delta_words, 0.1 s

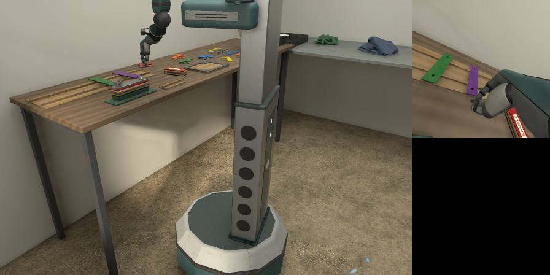R -305 364 1564, -16 98 -10, -55 0 84, 3, tips 16 33 124, 17 59 125, 6 45 63. Base. Camera 1325, 0 45 89, 100 1 0

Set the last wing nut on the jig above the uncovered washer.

R down 1 near 69 ccw 7 close 3t501511496i501488496m500500500 B500500500
